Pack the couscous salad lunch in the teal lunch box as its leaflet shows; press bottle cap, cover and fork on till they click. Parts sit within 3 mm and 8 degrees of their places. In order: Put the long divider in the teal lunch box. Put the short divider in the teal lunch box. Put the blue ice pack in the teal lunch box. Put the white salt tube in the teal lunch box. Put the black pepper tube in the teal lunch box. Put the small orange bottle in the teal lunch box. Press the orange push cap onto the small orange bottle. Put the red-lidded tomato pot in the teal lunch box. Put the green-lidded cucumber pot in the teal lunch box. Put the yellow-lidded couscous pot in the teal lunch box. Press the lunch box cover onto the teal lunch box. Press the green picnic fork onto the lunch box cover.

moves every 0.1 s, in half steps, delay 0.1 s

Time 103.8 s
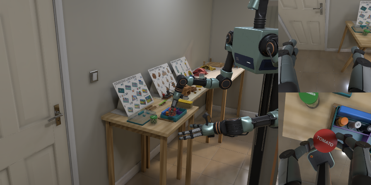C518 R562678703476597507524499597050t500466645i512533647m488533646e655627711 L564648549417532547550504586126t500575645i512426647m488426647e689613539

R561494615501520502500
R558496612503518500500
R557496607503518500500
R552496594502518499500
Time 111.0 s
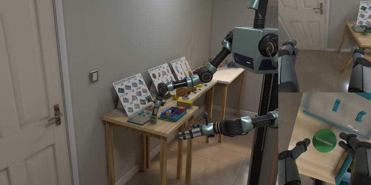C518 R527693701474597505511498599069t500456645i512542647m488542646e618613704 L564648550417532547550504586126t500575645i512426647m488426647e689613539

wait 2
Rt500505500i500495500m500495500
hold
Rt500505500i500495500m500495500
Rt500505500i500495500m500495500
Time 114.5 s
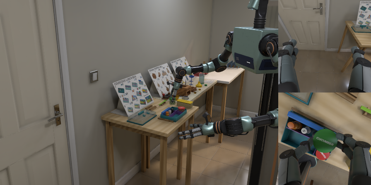C518 R568674752476597504504497600049t500466645i512533646m488532646e659604761 L564648550417532547550504586126t500575645i512426647m488426647e689613539

R515520513
hold
hold
R503498500
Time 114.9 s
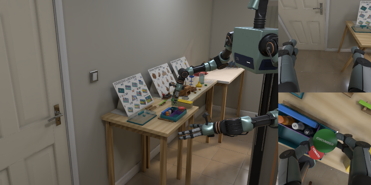C518 R571678756474597503503498600049t500466645i512533646m488532646e663601764 L564648550417532546550504586126t500575645i512426647m488426647e688613539

R503500500
R502508499500500503500
R502518496498498507500
R502528496
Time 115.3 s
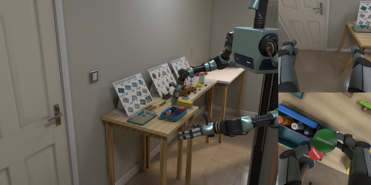C518 R571679756473596502503498600049t500466645i512533646m488532646e663601763 L564648550417532546550504586126t500575645i512426647m488426647e689613539

R502536499
R500538500
R503538500
R503528500
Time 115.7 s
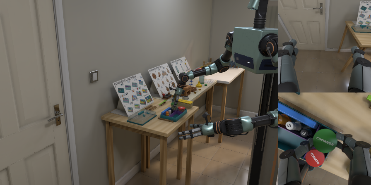C518 R571687755472596502502499600049t500466645i512533646m488532646e663606759 L564648550417532546550504586126t500575645i512426647m488426647e689613539

R503520500
R502514499
R502510499
hold
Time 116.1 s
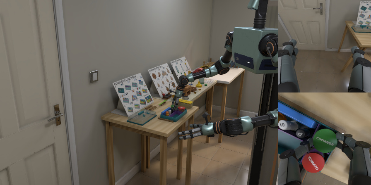C518 R571692755472596502502499600049t500466645i512533646m488532646e663609755 L564648550417532546550504586126t500575645i512426647m488426647e689613539

R503500500
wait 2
Rt500513497i500490498m500491498
Rt500504500i500496500m500497500
Rt500499500i500501500m500501500
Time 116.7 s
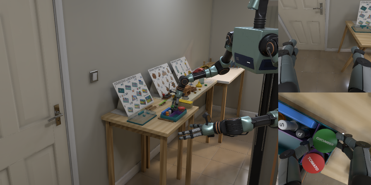C518 R571692755471596502502499600049t500466645i512533646m488532646e663610755 L564648550417532547550504586126t500575645i512426647m488426647e688613539

Rt500498500i500502500m500502500
Rt500497500i500503500m500503500
Rt500496500i500504500m500504500
Rt500495500i500505500m500506500
hold
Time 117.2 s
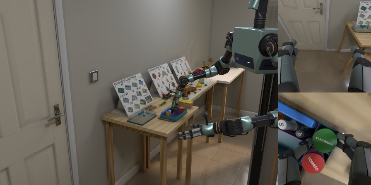C518 R571693755472596502502499600056t500462646i512536647m488535646e663610755 L564648550417532546550504586126t500575645i512426647m488426647e688613539

Rt500498500i500502500
hold
hold
hold
R501472502501502502500t500496500i500505500m500504500
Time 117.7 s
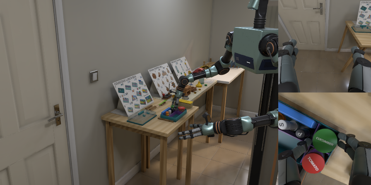C518 R571693755472596502502499600063t500459646i512540647m488540646e663610755 L564648550417532547550504586126t500575645i512426647m488426647e689613539

R506446508504508502500
R520444540508518501500t500496500i500504500
R538460572513530500500
R548476595509534495500
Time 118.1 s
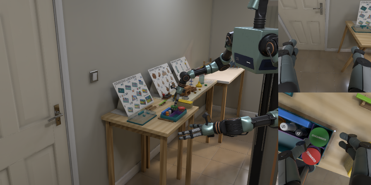C518 R574683761471595509512494599071t500455646i512544647m488543646e665603762 L564648550417532547550504586126t500575645i512426647m488426647e689613539

R554490603503536490500
R555498604495536484500
R557502600489538476500
R549500581482536476500
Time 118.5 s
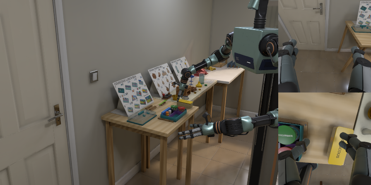C518 R585682783484597516537491593072t500455646i512544647m488543646e666589773 L564648550417532547550504586126t500575645i512426647m488426647e688613539

R542498561479534479500
R527504535483524485500
R513512513488516491500
R506510501494508495500
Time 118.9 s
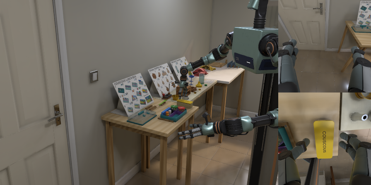C518 R593683794499600504555497583072t500455646i512544647m488543646e661586774 L564648550417532546550504586126t500575645i512426647m488426647e688613539

hold
hold
hold
R503498500
R503502500
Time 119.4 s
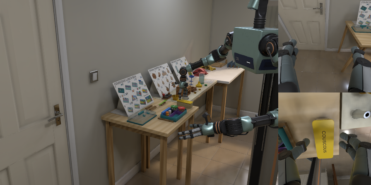C518 R593684794501600502557498582072t500455646i512544647m488543646e660589772 L564648550417532546550504586126t500575645i512426647m488426647e688613539

R502520499
R503540498498500501500
R502542496
R500530497
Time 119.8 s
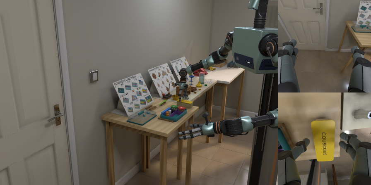C518 R593689794501600501557498582072t500455646i512544647m488543646e659593769 L564648550417532546550504586126t500575645i512426647m488426647e688613539

R502514499
hold
hold
hold
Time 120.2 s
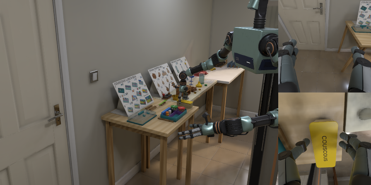C518 R593693793501600501557499582072t500455646i512544647m488543646e658597767 L564648550417532546550504586126t500575645i512426647m488426647e688613539

hold
hold
R502496499
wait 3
Rt500505500i500495500m500495500
hold
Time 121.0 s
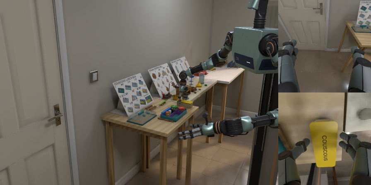C518 R593693793501600501557499582072t500455646i512544647m488543646e658597767 L564648550417532546550504586126t500575645i512426647m488426647e688613539

Rt500505500i500495500m500495500
Rt500505500i500495500m500495500
Rt500505500i500495500m500495500
Rt500505500i500495500m500495500
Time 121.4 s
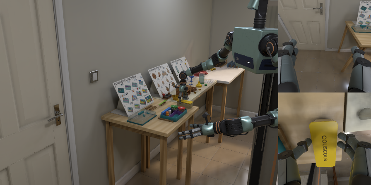C518 R593693793501600501557499582061t500460646i512539647m488538646e658597767 L564648550417532546550504586126t500575645i512426647m488426647e688613539

Rt500501500i500495500m500495500
Rt500504499i500497500m500497500
Rt500515497i500489498m500489499
Rt500526493i500482496m500482496
Rt500529491i500479495m500479495
Rt500529491i500478495m500478495
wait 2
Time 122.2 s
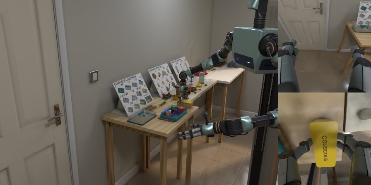C518 R593693793501600501557499582053t500465645i512535646m488535646e658597767 L564648550417532546550504586126t500575645i512426647m488426647e688613539

R502476499500492500500
R502458499500484500500
R502460496502466499500
R500470490500448497500
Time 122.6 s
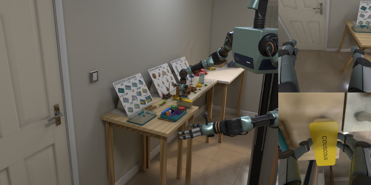C518 R593688794501600502550498587053t500465645i512535646m488535646e659593769 L564648550417532546550504586126t500575645i512426647m488426647e689613539

R496476485500438497500
R493478480499434498500
R493480478498434497500
R493478475498434497500
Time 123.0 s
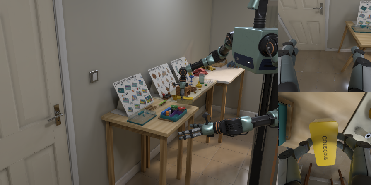C518 R592684790501600502506498600053t500465645i512535646m488535646e660590772 L564648550417532546550504586126t500575645i512426647m488426647e688613539

R492478470498434497500
R493478468498434497500
R492478466499434498500
R490480467499434498500
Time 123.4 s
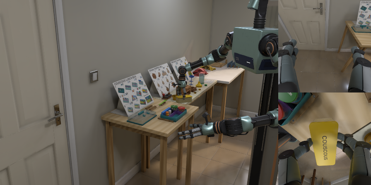C518 R590680785503600502463499593053t500465645i512535646m488535646e660589772 L564648550417532546550504586126t500575645i512426647m488426647e689613539

R492480466498434497500
R490480465496434498500
R490480465497434500500
R492482463497432500500
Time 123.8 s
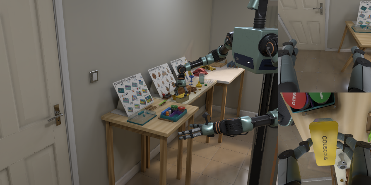C518 R587676777503600501419501559053t500465645i512535646m488535646e660589772 L564648550417532546550504586126t500575645i512426647m488426647e689613539

R492482463499434498500
R491484462497434500500
R491486459497434500500
R490488460498434501500
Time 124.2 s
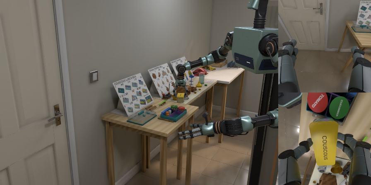C518 R585674769503600501401502513053t500465645i512535646m488535646e659590771 L564648550417532546550504586126t500575645i512426647m488426647e689613539

R491490459498432501500
R491490459498434501500
R491492459498434501500
R491492459498434501500
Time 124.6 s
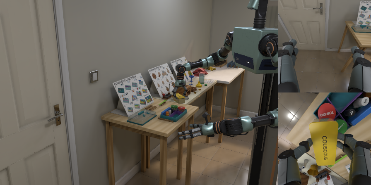C518 R582672760501600501406501465053t500465645i512535646m488535646e659595768 L564648550417532546550504586126t500575645i512426647m488426647e689613539

R491492459498432501500
R491494459498434501500
R491494459498434501500
R491494459498432501500
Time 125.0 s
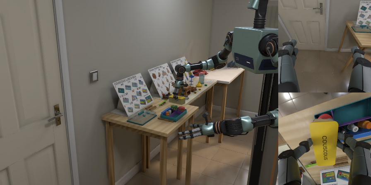C518 R580671752501600500435500424053t500465645i512535646m488535646e658600764 L564648550417532546550504586126t500575645i512426647m488426647e689613539

R492494460498434501500
R492496460498434501500
R494496462500434503500
R492496460500432503500
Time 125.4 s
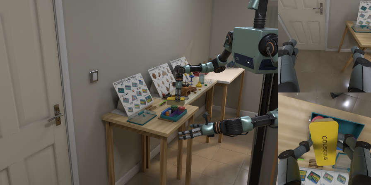C518 R577671743500600499479499402053t500465645i512535646m488535646e656606758 L564648550417532546550504586126t500575645i512426647m488426647e689613539

R494496462500434503500
R496498465498434501500
R496500468498434501500
R495502471500432503500t500528492m500477494
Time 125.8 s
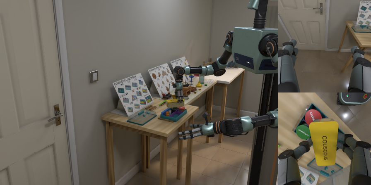C518 R576671735500600498528498404053t500465645i512535646m488535646e655612751 L564648550417532546550504586126t500575645i512426647m488426647e689613539

R495504474501432502500
R497506477500436500500
R498508484500442500500
R498510491503450500500
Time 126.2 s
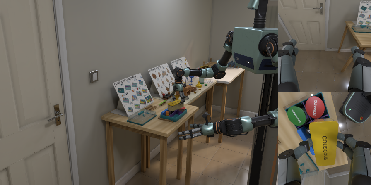C518 R574673730501600498569498428053t500465645i512535646m488535646e653616745 L564648550417532546550504586126t500575645i512426647m488426647e689613539

R501516494503462500500
R503518498500474500500
R503512500500486500500
hold
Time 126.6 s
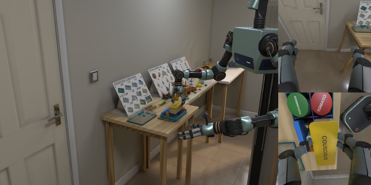C518 R574677729501600499586499448053t500465645i512535646m488535646e653618741 L564648550417532546550504586126t500575645i512426647m488426647e689613539

hold
hold
R503508500492500503500
R502518503488500504500
R504530505490500503500
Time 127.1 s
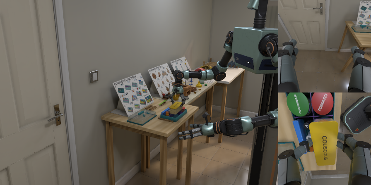C518 R574678729500600498586499449053t500465645i512535646m488535646e653618741 L564648550417532547550504586126t500575645i512426647m488426647e689613539

R501534502
R502540499
R502536499
R502528499
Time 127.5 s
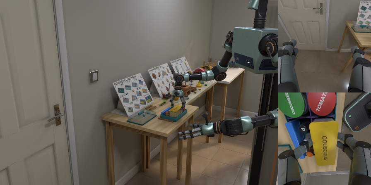C518 R574686729499600493586497449053t500465645i512535646m488535646e653618740 L564648550417532546550504586126t500575645i512426647m488426647e689613539

R503520500
R503514500
R503510500
hold
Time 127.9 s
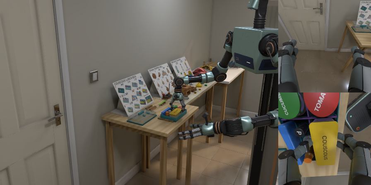C518 R574691729499600493586497449053t500465645i512535646m488535646e653620738 L564648550417532546550504586126t500575645i512426647m488426647e689613539

hold
R503498500
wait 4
R501500502
hold
hold
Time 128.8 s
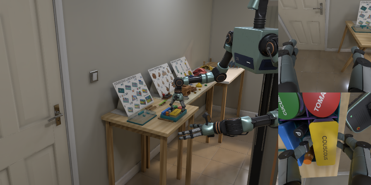C518 R574692729499600494586497449053t500465645i512535646m488535646e653620737 L564648550417532547550504586126t500575645i512426647m488426647e689613539

hold
Rt500521496i500483497m500482496
R503500500t500507499i500494499m500494499
Rt500499500i500501500m500501500
Rt500498500i500502500m500502500
Rt500497500i500503500m500503500
Rt500497500i500504500m500504500
Rt500496500i500504500m500504500
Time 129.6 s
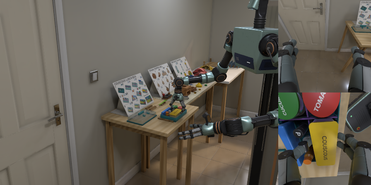C518 R574692729499600493586497449058t500462645i512537646m488537646e653620737 L564648550417532547550504586126t500575645i512426647m488426647e689613539

hold
hold
R501498502
hold
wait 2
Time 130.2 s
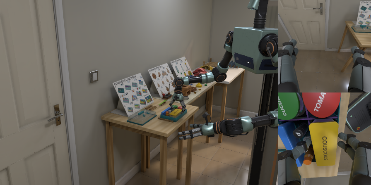C518 R574692729499600493586497449065t500458645i512541646m488540646e653620737 L564648550417532547550504586126t500575645i512426647m488426647e689613539

R503474500501504502500
R502452499501512504500
R498458494501530512500
R493474490503548518500
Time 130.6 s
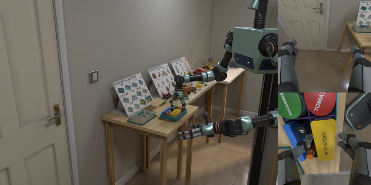C518 R574686729496600494582500443065t500458645i512541646m488541646e654619740 L564648550417532547550504586126t500575645i512426647m488426647e689613539

R486484485500558520500
R479484479496562521500
R473484475493564520500
R472486474490564520500
